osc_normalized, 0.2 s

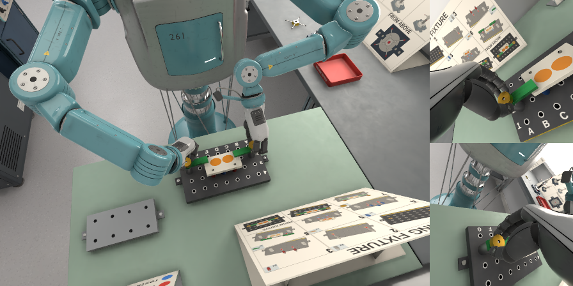R 454 -109 89, 0 -1 -100, -72 69 0, 21, tips 15 29 124, 24 65 125, 6 66 125. L 453 101 89, 0 0 -100, -99 -12 0, 21, tips 16 -28 124, 24 -64 125, 6 -64 125. Base. Camera 777 -79 719, -50 9 -86, 26 97 -4

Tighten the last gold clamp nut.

[0.004, 0.002, -0.006, -0.002, -0.014, -0.615, 0.87, 0.001, 0.031, -0.012, -0.002, -0.012, -0.006, 0.002, -0.008, -0.007, -0.002, 0.006, 0.000, 0.005, -0.001, -0.623, 0.87, 0.000, 0.000, 0.000, 0.000, 0.000, 0.000, 0.000, 0.000, 0.000, 0.000, 0.000, 0.000]
